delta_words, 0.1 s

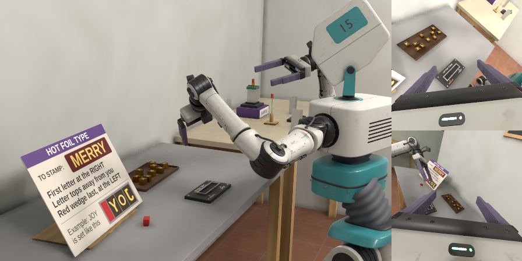R 275 246 1945, -93 22 -29, -35 -26 90, 128. L 28 403 1646, 6 71 71, 86 -39 32, 128. Base. Camera 644, 0 23 97, 100 -1 0

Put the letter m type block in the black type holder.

R right 0 tipaway 0 L left 54 down 49 away 35 tipnear 10 ccw 9 tipright 3 B500500500
